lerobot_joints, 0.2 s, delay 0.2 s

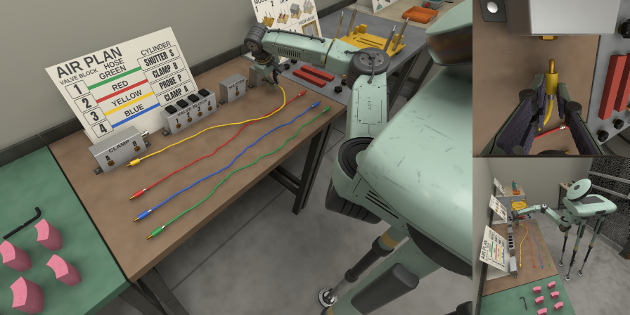R joints 65 107 -92 83 80 -98 15, 756 -342 42, 0 -48 -88, 0 -88 48, 13. Torso joints 585. Base. Camera 167 397 608, 51 -44 -74, -68 -74 -2
{"j1.pos": 65.3, "j2.pos": 106.9, "j3.pos": -92.1, "j4.pos": 82.7, "j5.pos": 79.6, "j6.pos": -98.1, "j7.pos": 15.2, "grip.pos": 11, "t1.pos": 584.8, "forward.pos": 0.0, "left.pos": 0.0, "turn_left.pos": 0.0}

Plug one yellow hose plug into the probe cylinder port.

{"j1.pos": 64.9, "j2.pos": 106.8, "j3.pos": -92.6, "j4.pos": 82.2, "j5.pos": 79.6, "j6.pos": -97.8, "j7.pos": 15.0, "grip.pos": 0, "t1.pos": 585.4, "forward.pos": 0.0, "left.pos": 0.0, "turn_left.pos": 0.0}
